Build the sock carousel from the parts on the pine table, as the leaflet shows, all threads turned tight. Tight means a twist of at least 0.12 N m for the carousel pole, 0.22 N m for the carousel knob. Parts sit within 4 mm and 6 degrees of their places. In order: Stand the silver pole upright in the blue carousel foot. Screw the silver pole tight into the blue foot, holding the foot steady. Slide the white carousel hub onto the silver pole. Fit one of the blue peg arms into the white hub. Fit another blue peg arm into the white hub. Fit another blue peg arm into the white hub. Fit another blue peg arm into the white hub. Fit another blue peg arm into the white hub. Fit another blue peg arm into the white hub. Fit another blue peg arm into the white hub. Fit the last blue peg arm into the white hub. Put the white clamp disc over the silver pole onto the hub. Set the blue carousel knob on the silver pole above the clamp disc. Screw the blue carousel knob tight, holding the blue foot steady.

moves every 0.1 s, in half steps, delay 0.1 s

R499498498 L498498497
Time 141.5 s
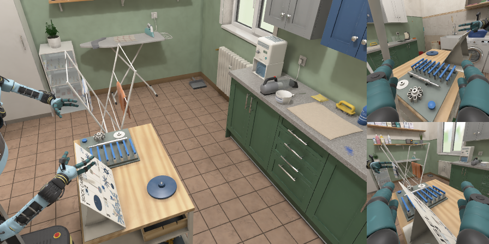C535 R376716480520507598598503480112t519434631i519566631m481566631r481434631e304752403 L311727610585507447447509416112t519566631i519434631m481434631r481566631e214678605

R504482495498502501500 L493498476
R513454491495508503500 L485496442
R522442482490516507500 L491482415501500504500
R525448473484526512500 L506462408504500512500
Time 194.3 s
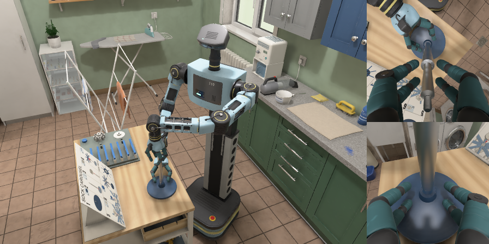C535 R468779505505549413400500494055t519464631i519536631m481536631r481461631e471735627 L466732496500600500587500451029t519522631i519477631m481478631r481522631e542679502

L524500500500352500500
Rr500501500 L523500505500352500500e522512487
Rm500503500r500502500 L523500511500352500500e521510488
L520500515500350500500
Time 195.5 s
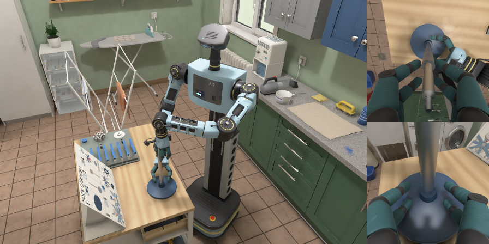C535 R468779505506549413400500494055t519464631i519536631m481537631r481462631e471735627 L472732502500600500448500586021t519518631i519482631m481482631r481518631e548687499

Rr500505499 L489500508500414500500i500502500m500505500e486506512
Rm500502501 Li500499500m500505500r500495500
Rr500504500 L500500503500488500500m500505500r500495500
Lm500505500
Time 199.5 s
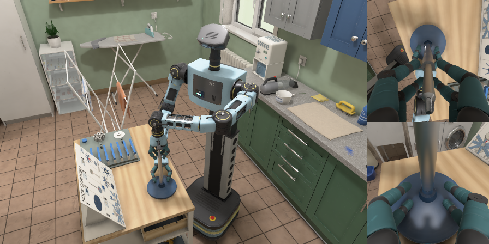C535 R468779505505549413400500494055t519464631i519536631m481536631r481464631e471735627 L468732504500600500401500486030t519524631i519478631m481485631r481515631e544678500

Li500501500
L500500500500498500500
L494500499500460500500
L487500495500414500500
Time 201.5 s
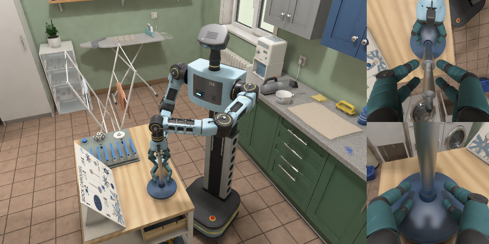C535 R468779505506549413400500494055t519464631i519536631m481536631r481464631e471735627 L469732495500600500597500524029t519522631i519477631m481477631r481523631e546681499

L517500517500352500500
L514500520500352500500
L509500523500352500500e506516501
L505500524500352500500t500497500i500504500m500504500r500497500e500512503
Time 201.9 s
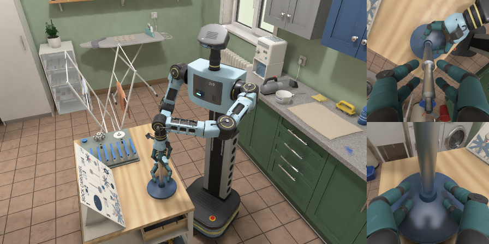C535 R468779505506549413400500494055t519464631i519536631m481536631r481464631e471735627 L472732498500600500544500590029t519522631i519477631m481477631r481523631e548685498

L499500526500350500500t500496500i500505500m500505500r500495500e497512507
L495500523500350500500t500496500i500505500m500505500e491514511
L488498521500352500500t500496500i500505500m500505500r500495500e484514516
L486500518500356500500t500496500i500505500m500505500r500495500e481514518
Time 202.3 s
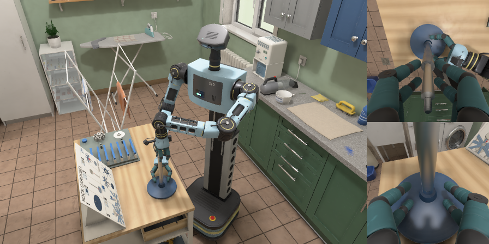C535 R468779505506549413400500494055t519464631i519536631m481536631r481464631e471735627 L472732502500600500458500591021t519519631i519481631m481482631r481519631e548687499

Rr500498500 L486500512500392500500t500501500i500501500m500505500r500495500e483508514
L493500507500438500500i500500499m500505500r500495500
Lm500505500r500495500
Lm500505500r500495500
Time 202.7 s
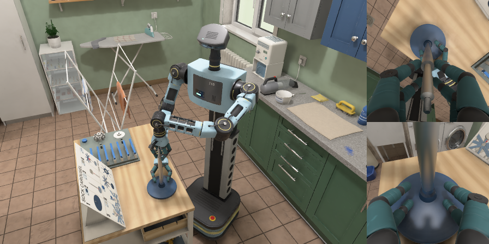C535 R468779505506549413400500494055t519464631i519536631m481536631r481464631e471735627 L470732504500600500410500544021t519518631i519481632m481487631r481513631e545689501

Lm500505500r500495500
Lm500505500r500495500
Rm500503501 L505500497500530500500m500505500r500495500
Rr500498501 L511500492500578500500t500495498i500509497m500508496r500493496
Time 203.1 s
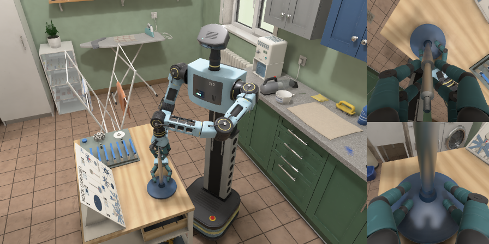C535 R468779505506549413400500494055t519464631i519536631m481536631r481464631e471735627 L470732504500600500409500542022t519519631i519481631m481493631r481508631e545689501

L515500487500620500500t500486495i500522491m500520488r500481489
L514500482500640500500t500479491i500532483m500529479r500471480
L512500479500646500500t500480490i500532482m500530478r500470479
L507500478500648500500t500479490i500532481e509480489
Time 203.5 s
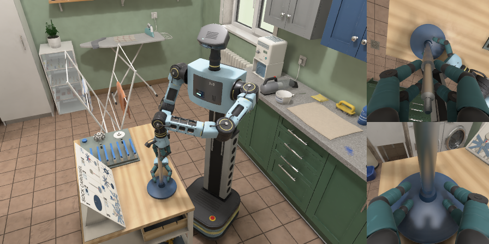C535 R468779505506549413400500494055t519464631i519536631m481536631r481464631e471735627 L472732503500600500446500584016t519516630i519484630m481496630r481506630e547688500

L503498476500648500500e503476490
Rr500498500 L495498476500648500500t499480491e499478496
L491498477502648499500e494482502
L486498480502648499500e487482506
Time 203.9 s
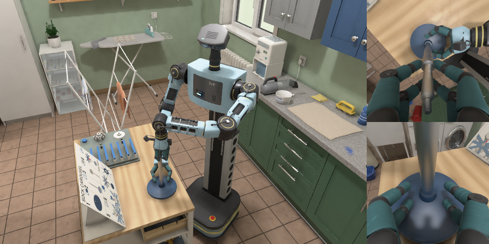C535 R468779505506549413400500494055t519464631i519536631m481536631r481464631e471735627 L473732499500600499530500596015t519516630i519484630m481496630r481505630e548684498

L484498484500646500500e483482507
L481500487501646502500e480482509
Rm500504500 L477500492501648502500
L478498496500648500500
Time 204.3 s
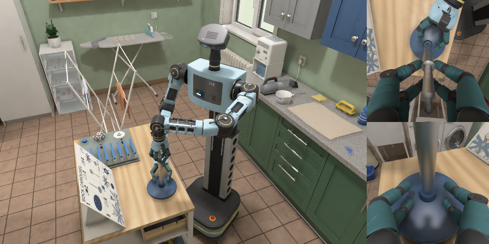C535 R468779505505549413400500494055t519464631i519536631m481536631r481464631e471735627 L470732496500600500592500539015t518516630i519484630m481496630r481505630e546681499

L477498502500648500500
L477498506500648500500
L479498512500648500500
L483498517501648502500e482488513
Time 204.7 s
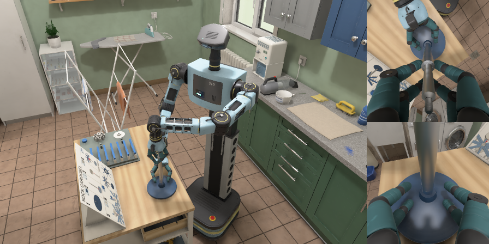C535 R468779505506549413400500494055t519464631i519536631m481536631r481464631e471735627 L466732496501600500589499454015t518516630i519484630m481496630r481505630e542680502

L487498519501646502500
L491498521501646502500
Rr500497500 L496498522500648500500
L502498523500648500500
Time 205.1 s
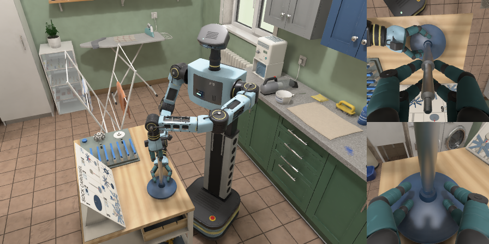C535 R468779505506549413400500494055t519464631i519536631m481536631r481464631e471735627 L464732499500600500523500403015t518516630i519484630m481496630r481505630e540679503

L506498523500648500500e504496495
L511498522500648500500e510494490
L516498518500648500500e515494487
L519498513500648500500t500481491i499531483m500528480r500471480e518496484
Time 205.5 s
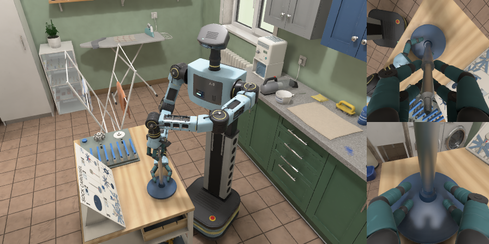C535 R468779505506549413400500494055t519464631i519536631m481536631r481464631e471735627 L464732503500600500440500420015t518516630i519484630m481496630r481505630e541678503

L517500510500622500500t500491496i500516493m500515492r500485492e515496487
L512498506500578500500t500501500i500499500m500499500r500501500
L507498503502538499500t500502500i500498500m500498500r500502500
Lt500504500i500496500m500496500r500504500
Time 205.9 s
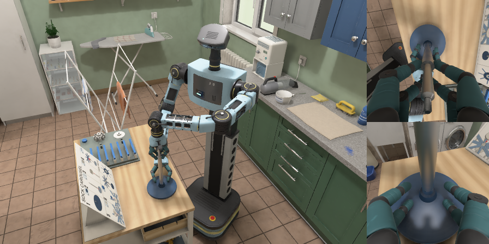C535 R468779505505549413400500494055t519464631i519536631m481536631r481464631e471735627 L467732504500600499402500481017t518516630i519483631m481495630r481506630e543677500

Lt500508500i500494500m500487500r500513500
L501500502500500500500t500507501i500493500m500486500r500513500
Rr500497501 Lt500502501i500497500m500488500r500511500
Li500501500
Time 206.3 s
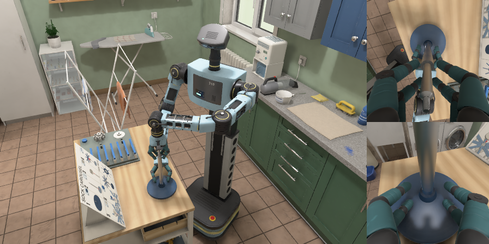C535 R468779505506549413400500494055t519464631i519536631m481536631r481464631e471735627 L467732505500600500401500486031t518524630i519477631m481484631r481517631e544677500

L497500500500474500500
L490500497500434500500
L485500493500396500500
L483500490500378500500
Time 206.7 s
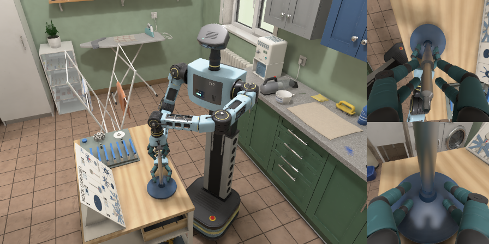C535 R468779505506549413400500494055t519464631i519536631m481536631r481464631e471735627 L467732505500600500404500473029t518523631i519477631m481478631r481522631e543678501

L486500488498374501500e486502512
L490500485498374501500e487496509
L493500483498374501500
L495500479500374500500
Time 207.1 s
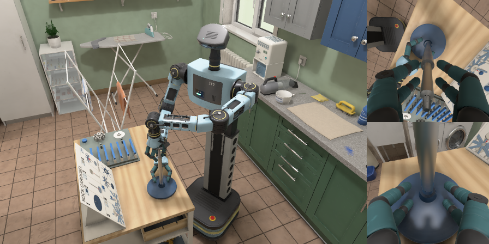C535 R468779505506549413400500494055t519464631i519536631m481536631r481464631e471735627 L464732503500600500446500416029t518523631i519478631m481478631r481522631e540678503

Rr500497500 L498500480500374500500
L502500479500374500500
L506500481500374500500
L512498482500374500500e507498493
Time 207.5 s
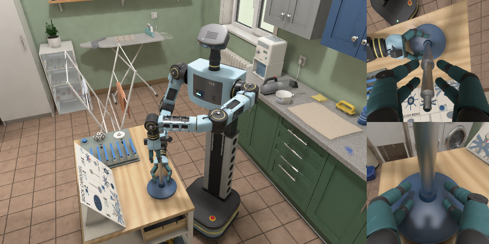C535 R468779505506549413400500494055t519464631i519536631m481536631r481464631e471735627 L463733499500600500518500402029t518523631i519478631m481478631r481522631e539679504

L512500486500400500500e509498491
L509500491500440500500e504498495
Rr500498500 L503500498500476500500
Rm500504500
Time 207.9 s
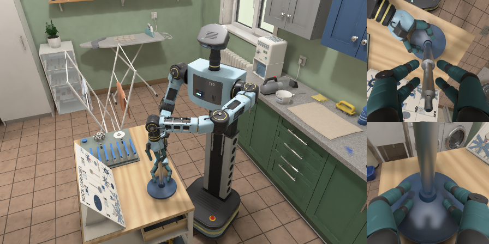C535 R468779505506549413400500494055t519464631i519536631m481536631r481464631e471735627 L465732497500600500571500430029t518523631i519478631m481478631r481522631e541679502

hold
hold
L506500498500472500500
L513500494500430500500
